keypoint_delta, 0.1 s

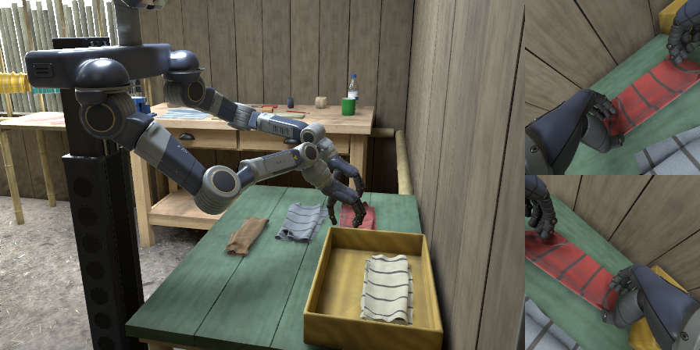R 227 532 1209, 4 100 6, 99 -4 -11, 42, tips 15 18 124, 21 76 126, 4 75 125, -13 76 122, -28 78 109. L 266 531 1401, 1 100 -8, -95 4 31, 42, tips 15 -18 124, 21 -75 125, 4 -76 125, -13 -76 121, -28 -78 109. Base. Camera 580, -1 30 95, 100 2 0

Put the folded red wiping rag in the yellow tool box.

R501517500505499500496499501t500499500i500500500m500500500r500500500l500500500 L501516500504500499495500502t500500500i499500500m500500500l500500500 B500500500
